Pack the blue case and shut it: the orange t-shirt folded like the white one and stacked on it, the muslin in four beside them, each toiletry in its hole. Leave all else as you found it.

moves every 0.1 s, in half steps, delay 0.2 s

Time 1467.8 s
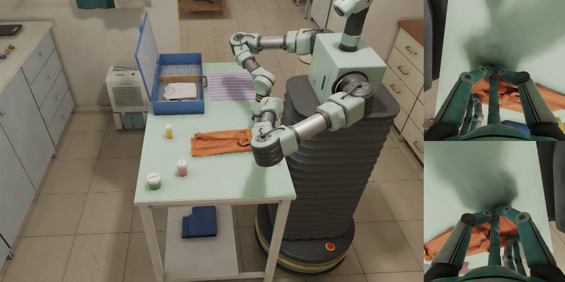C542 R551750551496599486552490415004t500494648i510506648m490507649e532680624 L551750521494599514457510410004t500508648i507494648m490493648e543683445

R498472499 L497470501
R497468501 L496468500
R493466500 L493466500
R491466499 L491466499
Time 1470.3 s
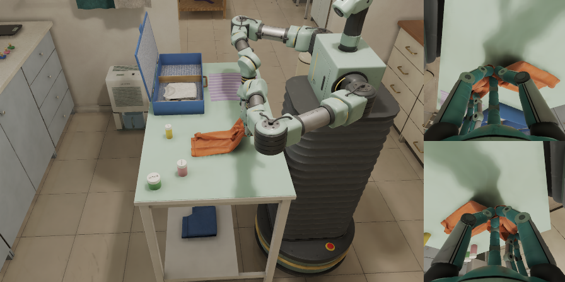C542 R536728549502599483551484416004t500494648i509506648m490507649e532662629 L537728519500599517458516411004t500508648i507494648m490493648e544666440

R450474493500500493500 L449474494501500491500
R449478494501500491500 L449476494501500491500
R448482493501500491500 L449480494500500493500
R448486493501500491500 L448486493501500491500
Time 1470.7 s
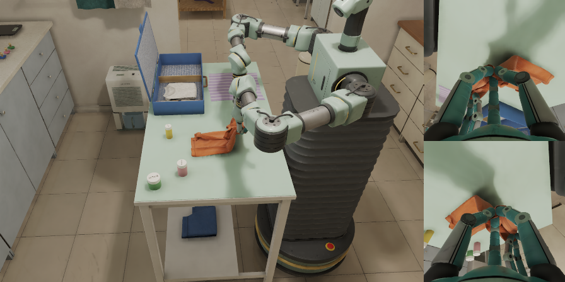C542 R528724548506598483551482416004t500494648i509506648m490507649e532660628 L529724518505598518459518411004t500508648i507494648m490493648e543663440

R448492493501500491500 L448492493501500491500
R448498493501500491500 L448498493501500491500
R448504493499500490500 L448504493499500490500
R448508493499500490500 L448508493499500490500
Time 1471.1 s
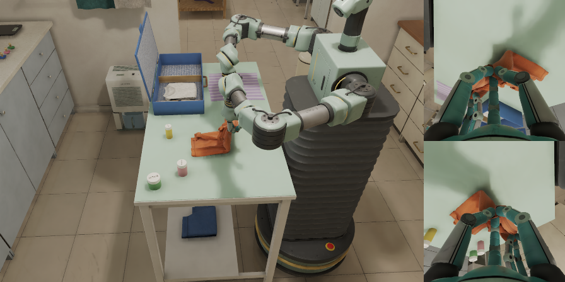C542 R519722547512598484550480416004t500494648i509506648m490507649e531659625 L520722517510598518460521411004t500508648i507494648m490493648e542662442

R450510493499500490500 L451512495499500490500
R454512495501500491500 L455514493501498491500
R458514495501500491500 L458514495501498491500
R463516496501500491500 L464516494501500491500
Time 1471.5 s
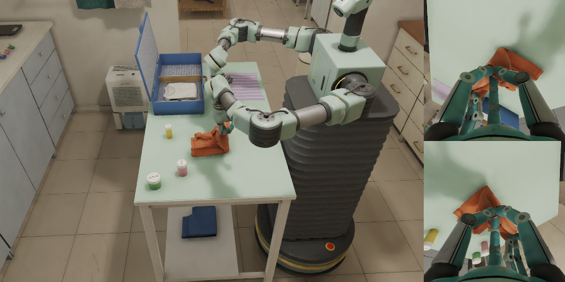C542 R510724546518597483548477416004t500494648i509506648m490507649e529661621 L511724516516597518461523411004t500508648i507494648m490493648e540663446

R468518494501500491500 L467518496500500493500
R472520496501500494500 L472520496500500493500
R476524497500500496500 L474522496
R478526498500500496500 L478524498500500496500
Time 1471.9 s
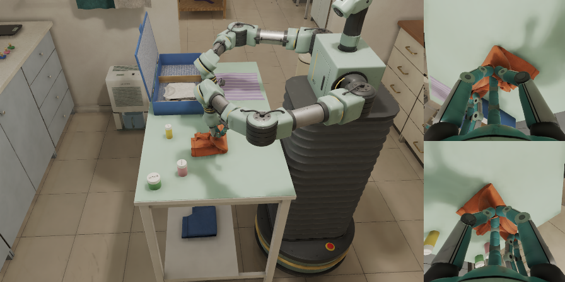C542 R504727546523596484547474416004t500494648i509506648m490507648e528664616 L505727516521596518462525411004t500508648i507494648m490493648e538666450

R482526498500500496500 L480526497500500496500
R485522498500500496500 L484524499500500496500
R487520499500502496500 L487522499500500496500
R493514500
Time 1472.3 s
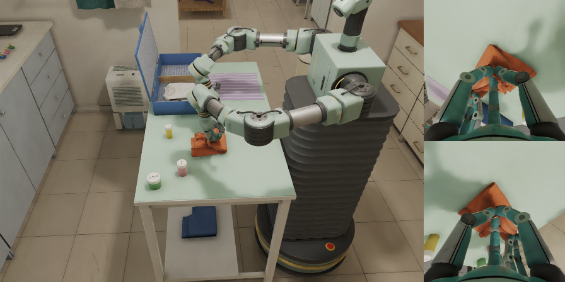C542 R500731545526595484546473416004t500494648i509506648m490507648e527667612 L501731515524595519463527411004t500508648i507494648m490493648e537669454

R497506501
R502500501500500500500
hold
hold
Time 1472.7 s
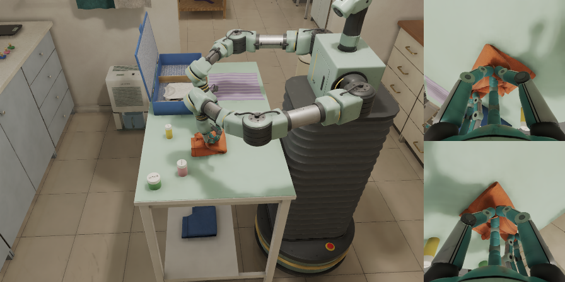C542 R498734545528595484545472415004t500494648i509506648m490507648e527669609 L499734515526595519464528411004t500508648i507494648m490493648e536671456

L503498499
R502498501498502499500 L503498499503498499500
R500498500494508499500 L501498498507492497500
R499498502488512497500 L501498498511486497500
R501498503484516495500 L499498497515482498500
R500498504483520494500 L499498497518480497500
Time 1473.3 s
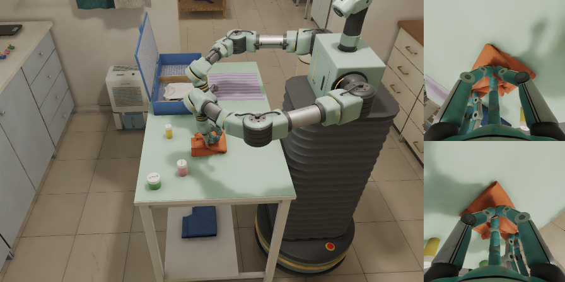C542 R498734545528594482543471415004t500494648i509506648m490507648e527670610 L499734515526594521466530411004t500508648i507494648m490493648e537672456

R500498504480524495500 L499498497521478497500
R500498504478526493500 L500498496524476496500
R500500504475528491500 L500498496526472495500
R500498504473528490500 L500500496526470495500
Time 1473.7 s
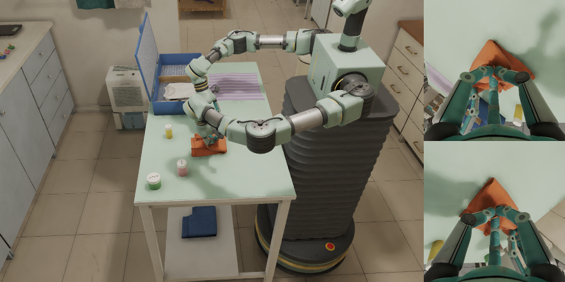C542 R498734545528591469533461414004t500494648i509506648m491507649e528673615 L499734515525591534477539411004t500508648i507494648m491493648e539674451

R500500504472530492500 L499500497529470495500
R500500504473532490500 L499500497528468494500
R500500504477534488500 L499500497524466489500
R498500503483534482500 L499498497519464484500
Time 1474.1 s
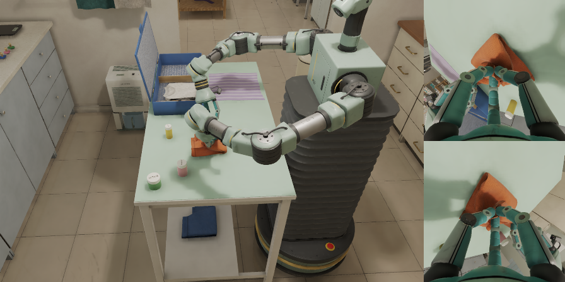C542 R497734545526584452517447417004t500494648i509506648m491507649e531678623 L498734515520584551492553415004t500508648i507494648m491492648e543679444

R496498502489536476500 L497500498514464478500
R496500502492536471500 L497500498511464474500
R497500501495538471500 L497500498509464470500
R497500501496536469500 L498500499507464469500
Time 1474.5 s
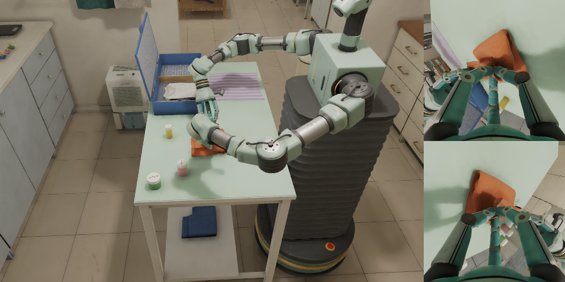C542 R496734545523576440495439421004t500494648i509506648m491508649e534682629 L497734515516576563514561422004t500508648i507495648m491492648e547683439

R496500502497536470500 L498500499506464471500
R496500502497536470500 L497500498506464471500
R498500503496536472500 L497500498508464472500
R499500502496534472500 L497500498507466474500
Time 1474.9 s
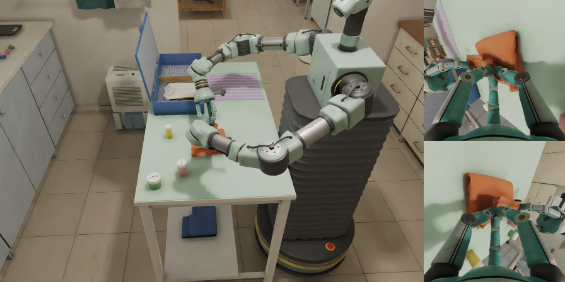C542 R495734545523571433468440426004t500494648i509506648m491508648e535684631 L496734515515571569539560430004t500508648i507495648m491492648e548685438

R499500502495532474500 L498500499507468474500
R497500501497530475500 L498498499506470475500
R497500501498528477500 L498500499506472475500
R499500502498526477500 L498500499505474480500e502500497
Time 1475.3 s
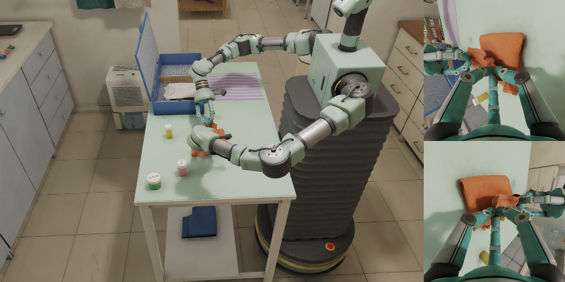C542 R495735545520566427446446436003t500494648i509506648m491508648e536685633 L495735514512566574561554442004t500508648i507495648m491492648e549686436

R500498500497524479500 L500500500505476480500
R500498500497522482500 L500498500504478482500
R500498500498520485500 L500498500503480483500
R500500500499516487500 L500498500503484488500e504512500
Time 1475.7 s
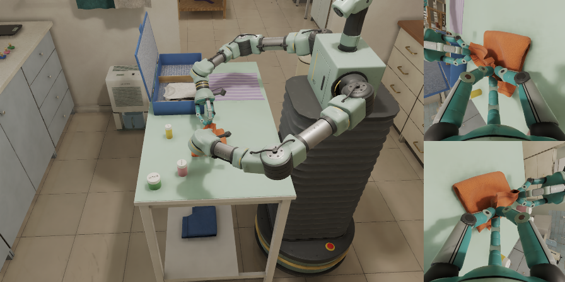C542 R494735545517562424431453446003t500494648i509506648m492508648e537686635 L495735514509562578575547454004t500508648i507495648m491492648e550686434

hold
R502498501
L503498499
hold
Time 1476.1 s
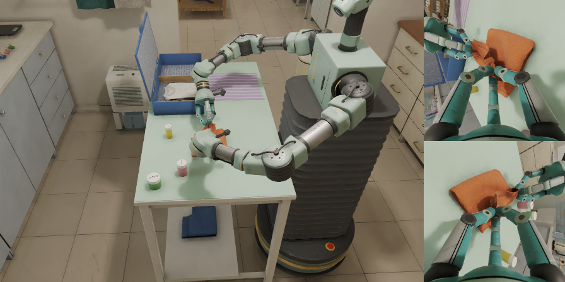C542 R493735545515561422423457452003t500494648i509506648m492508648e538686636 L494735514507560579581543461004t500508648i507495648m491492648e551687433

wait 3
R502496501500504496500 L503498499499496494500
R500496500502510489500 L501498498500490488500
R499498502502514482500e498510492 L499498497501486484500e496506507
R499498502501516479500 L499498497501482479500e497514508
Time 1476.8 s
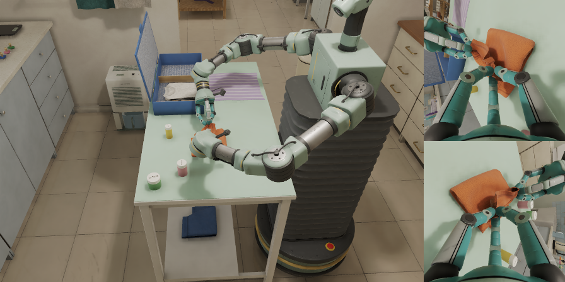C542 R493735545515560422423458452003t500494648i509506648m492508648e538686636 L494735514507560579582542461004t500508648i507495648m491492648e552687433

R498500503503518476500e501516491 L498498496500480477500
R496498502501522475500 L498498496500480474500e499516509
R496500502504524472500 L495498497501478472500
R498502503503524469500e501514494 L497500498500476469500
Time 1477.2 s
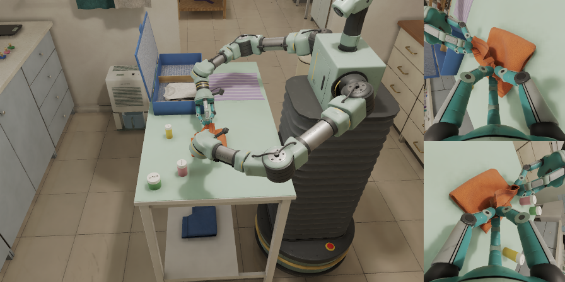C542 R493735545515560421415467459003t500493648i509506648m492508648e539687636 L494735514506560580589533469004t500508648i507495648m491492648e552688433

R495500504504526467500 L497500498501474468500
R495500504502526466500e501518491 L495500497501472465500e499512509
R495500504502528466500 L496502495501472465500
R495502504503528464500e501516491 L496502495502472463500
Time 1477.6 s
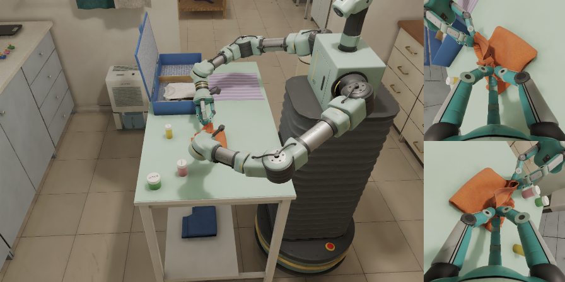C542 R492736546514559420406483471003t500493648i509506648m492508648e539689636 L493735513505559581597518481004t500508648i507495648m491492648e552689433

R493502503503530464500 L495502497502472463500e497516512
R494502501504530463500e502518489 L495502497502472463500
R494502501503528464500 L497502498502472463500e498516511
R496502502503526464500 L495502497499472464500e498514511
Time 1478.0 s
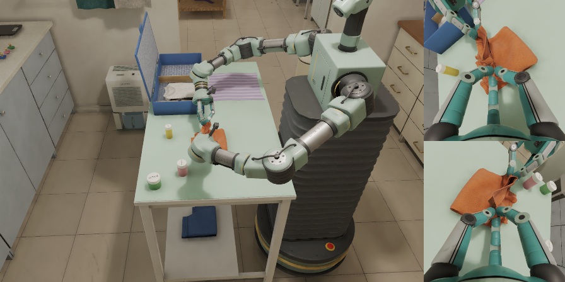C542 R490736547513557419401503486003t500493648i509506648m492508648e539690636 L491736512504557582600497497003t500508648i507495648m492492648e552691434

R496502502503526464500 L495502497501472465500
R496504502505526465500e497510489 L494504499500474467500
R494504501504524467500 L496504500501476468500e494508513
R496504500504522472500 L496504500500478469500
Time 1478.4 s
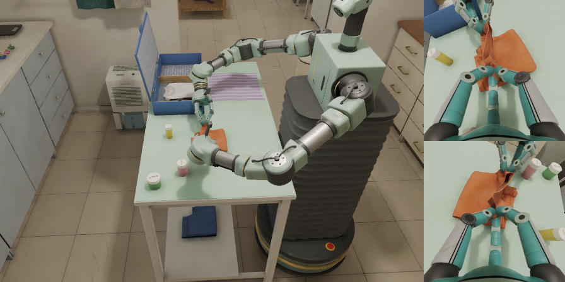C542 R489737547512556418403523502003t500493648i509506648m492508648e540692635 L490737512503556583597477512003t500508648i507495648m492492648e553693434

R497504501503520473500e499510487 L497504498501480472500e496516514
R497502501503520476500e501514491 L497502498499482476500
R499502502502518478500 L498502499499484478500
R499500502503514480500 L500500500500486481500
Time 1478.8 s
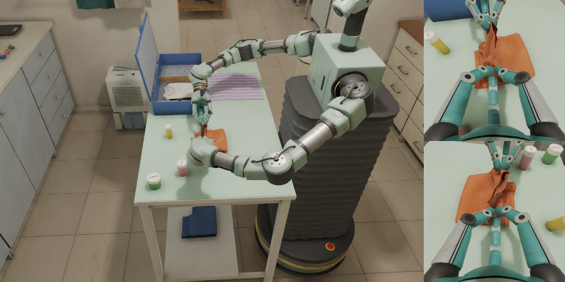C542 R488738547511556418409540515003t500493648i509506648m493508648e540693634 L489738512502556583589460524003t500508648i507495648m492492648e552694435

R499500502501510487500 L500500500501490487500
L502498501500494493500
hold
hold
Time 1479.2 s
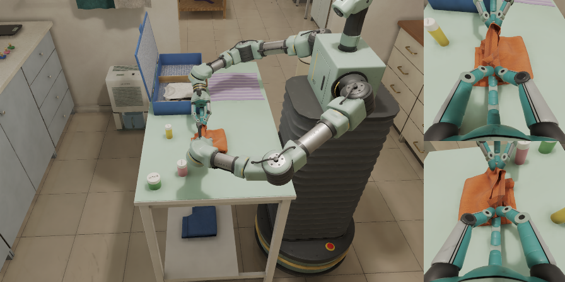C542 R487739547510556417416550523003t500493648i509506648m493508648e540694634 L488739511502555583581451531003t500508648i507495648m492492648e552695436

R504498500
hold
R503498499501500498500 L503498499499498497500
R500500500501504494500 L500502500500496493500
R498504499503508488500 L498504499499492487500
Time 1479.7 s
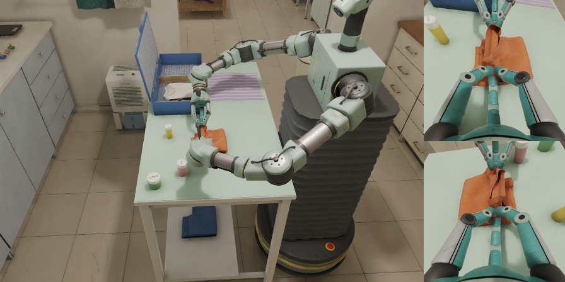C542 R487739547510555417417550524003t500493648i509506648m493508648e540694634 L488739511501556583580450532003t500508648i507495648m492492648e552694436

R498508499504512482500 L497508501499488483500e493514519
R497508498505514480500 L496508502497486479500e495516520
R497510498507516478500e494510480 L496510502496484476500
R497510498508516476500e495514478 L494510501496482476500
